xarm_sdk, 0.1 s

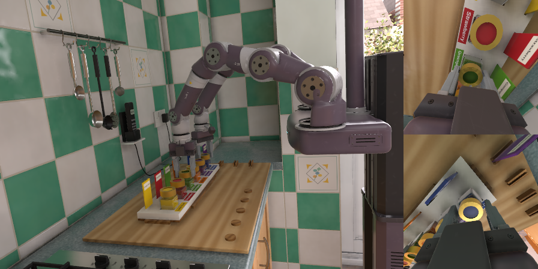R 535 -230 98, 1 0 -100, -53 -85 -1, 64. L 534 29 103, 0 0 -100, 99 12 0, 51. Base. Camera 122 1064 443, 30 -94 -18, -95 -29 -10
right.set_servo_cartesian([535.4, -229.5, 98.4, -179.7, -0.2, -31.9])
right.set_gripper_position(578)
left.set_servo_cartesian([534.4, 29.3, 102.7, 179.9, -0.2, 96.6])
left.set_gripper_position(462)
base.move(0.0, 0.0, 0.0)

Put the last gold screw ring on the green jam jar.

right.set_servo_cartesian([535.7, -229.0, 98.2, -179.7, -0.1, -8.9])
left.set_servo_cartesian([534.6, 29.7, 99.7, 179.9, -0.2, 68.1])
left.set_gripper_position(371)
base.move(0.1, 0.0, 0.0)
